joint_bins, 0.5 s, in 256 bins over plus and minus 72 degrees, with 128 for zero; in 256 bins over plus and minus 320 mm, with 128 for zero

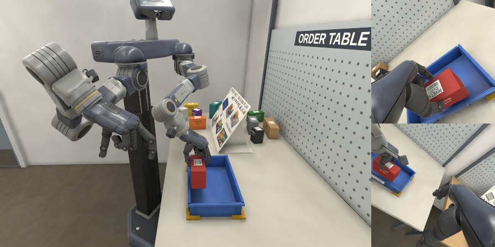R joints 88 74 -39 75 88 -109 -47, 362 -541 1170, 0 0 -100, 87 50 0, 96, tips 15 -12 123, 23 106 124, 6 106 125, -10 40 67, -22 39 60. L joints -50 85 -104 33 65 -94 116, 411 -263 986, 1 -1 -100, -86 -51 0, 30, tips 15 -17 124, 16 -79 126, 6 -45 62, -10 -43 56, -22 -42 51. Torso joints 655. Base. Camera 692 -823 1421, -47 79 -40, 87 50 -2

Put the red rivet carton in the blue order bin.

128 128 128 128 128 128 128 255 128 128 128 128 128 128 128 128 128 128 128 128 128 128 128 126 121 128 124 125 134 131 40 129 128 128 128 128 128 128 128 128 128 128 128 128 128 128 128 128 128 128
